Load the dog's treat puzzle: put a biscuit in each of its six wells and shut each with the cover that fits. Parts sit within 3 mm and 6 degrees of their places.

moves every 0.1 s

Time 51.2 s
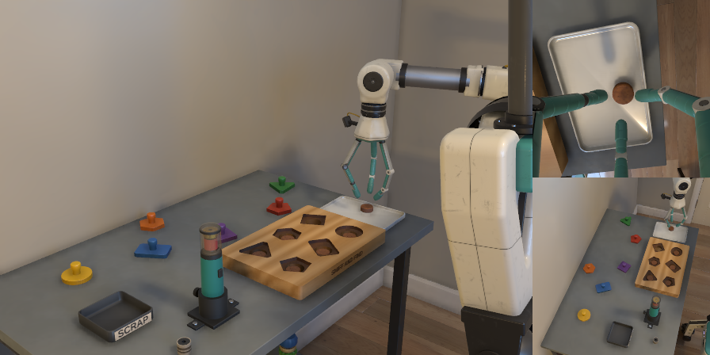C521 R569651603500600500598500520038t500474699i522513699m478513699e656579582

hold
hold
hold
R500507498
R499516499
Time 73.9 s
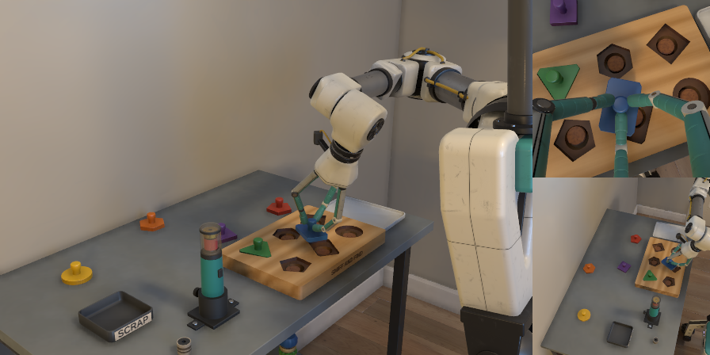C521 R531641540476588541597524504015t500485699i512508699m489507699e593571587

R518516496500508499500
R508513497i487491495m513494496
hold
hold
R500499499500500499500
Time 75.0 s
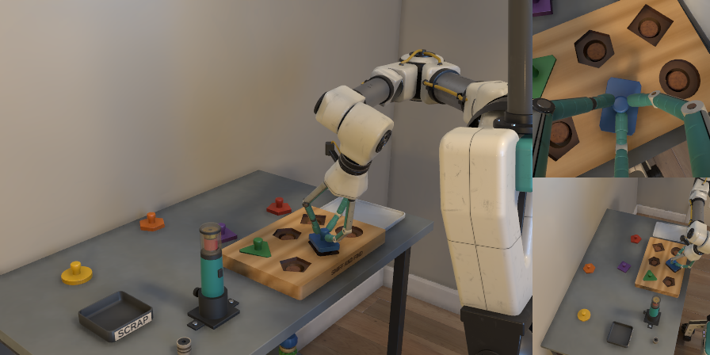C521 R536647540481589542597523497015t500485699i512507699m489507699e592573587

R499504498
R500505498
R500505499
R500505499
R500504499
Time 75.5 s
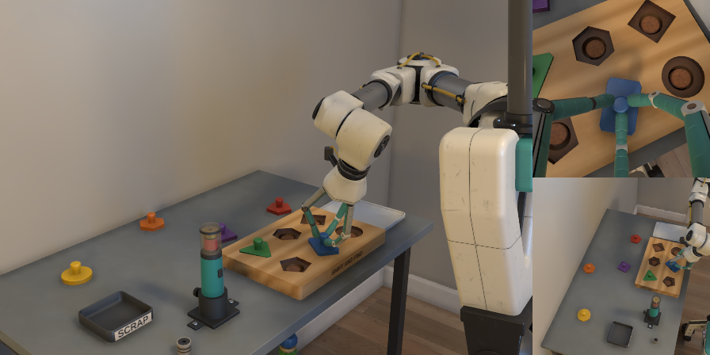C521 R536649540481589542597523496015t500485699i512507699m489507699e591575587

R500504498
R501505498
hold
R500502499
hold
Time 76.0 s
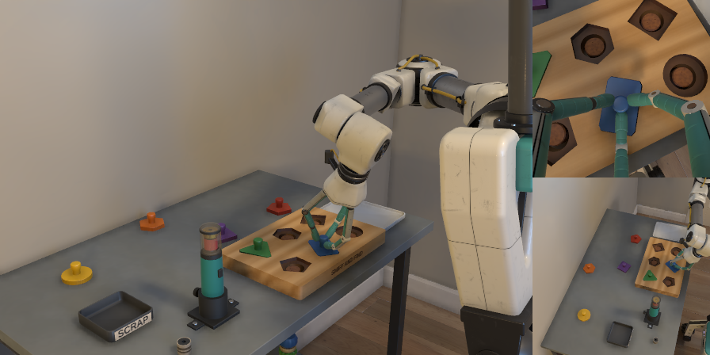C521 R536651540481589542597523496015t500485699i512507699m490506699e591576587

hold
R500499499
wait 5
Rt500507498i490495497m508496497
Rt500502499i497498499m502499499
Rt500499500i501500500m499500500
Rt500499500i501500500m499501500
Rt500498500i502501500m499501500
Rt500498500i502501500m498501500
Rt500494500i505503500m494504500
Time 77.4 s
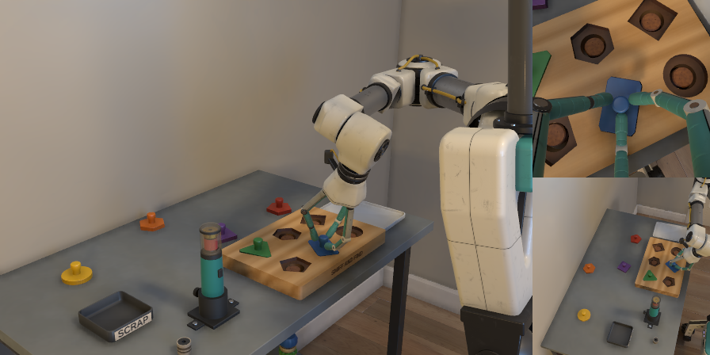C521 R536651540481589542597523496022t500481699i515509700m487508699e591576587

Rt500496500m494503500
hold
hold
R501495498
R502481495e501479500
R499467495e501467500
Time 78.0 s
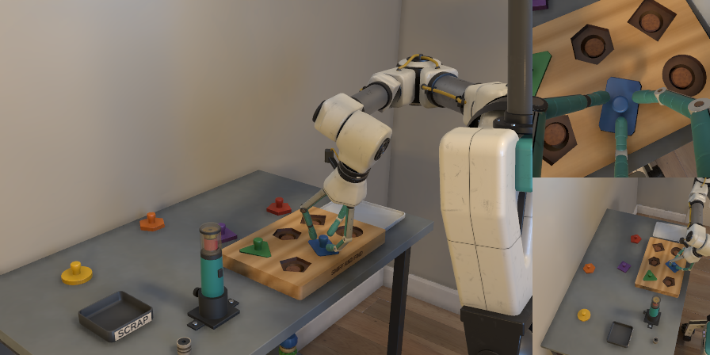C521 R536649540481589542597523496031t500478699i519511700m481511699e591574587

R486463501500498501500e503467498
R470470510500497500500m499500500
R454482519500495500500
R443491525501494500500
R439497527501493501500
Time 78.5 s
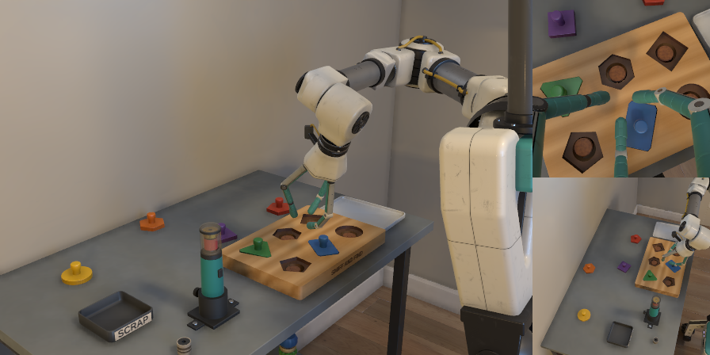C521 R523638544479589541597523501032t500478699i519511700m481511699e590565586

R437499528501492501500e492501498
R437499528501492502500e490501497
R437499528501491502500e487504496
R437499528501491502500e486509496
R437499528501491502500e482511494
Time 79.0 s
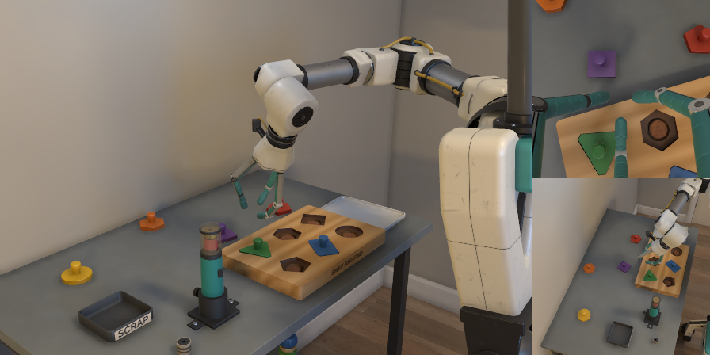C521 R496639556474588539597523512032t500478699i519511700m480511699e583566584

R437499528501491502500
R438499528501491502500
R438499528501491501500
R437498528501491502500
R437498528501491502500
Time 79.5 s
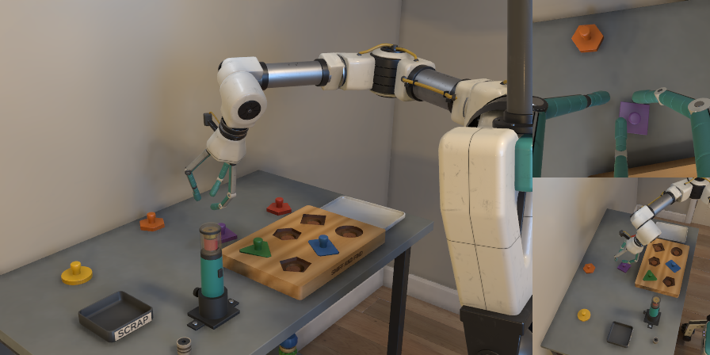C521 R469639568469588536594523524032t500478699i519511700m480511699e573569579

R437499528501492502500
R438500528501492502500
R440503526501493502500
R447509523501493502500
R458516518501495501500
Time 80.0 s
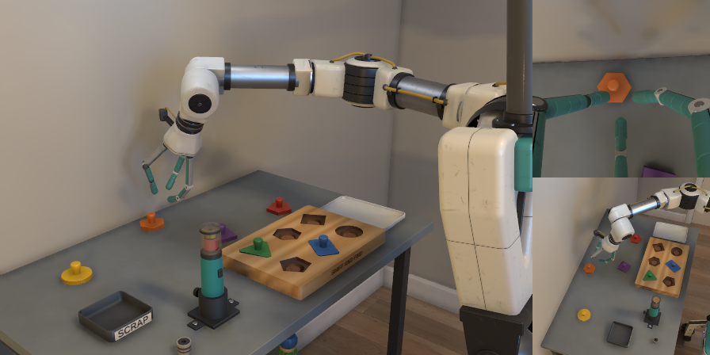C521 R443640580464588532591524534032t500478699i519511700m480511699e557573570

R473520511501496501500
R486519505
R495513501
hold
R500501498
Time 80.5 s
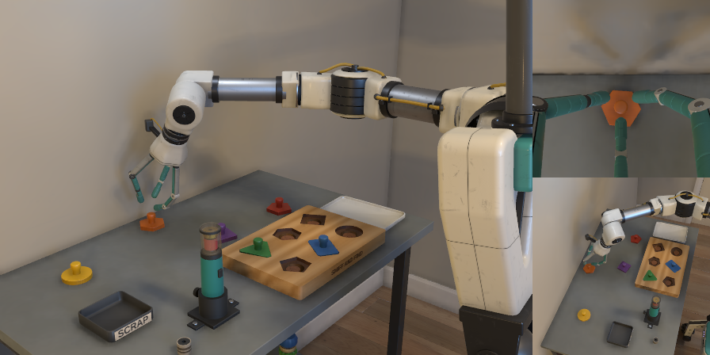C521 R435647584463587532589524538032t500478699i519511700m480511699e552577566

hold
hold
R501506499
R501513499
R501519499
